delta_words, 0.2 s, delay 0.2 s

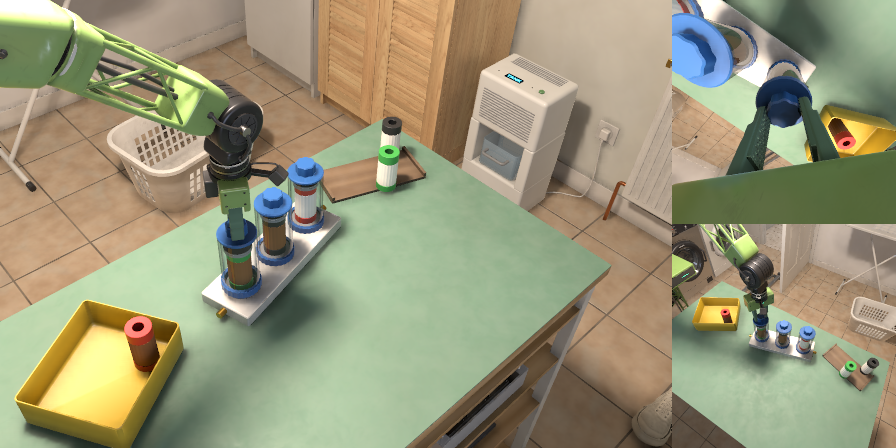R -153 867 882, 0 100 0, 23 0 -97, 38. Base. Camera 1054, 2 69 72, 100 -3 0

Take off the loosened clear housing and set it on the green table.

R right 1 up 2 ccw 18 close 8 B500500500
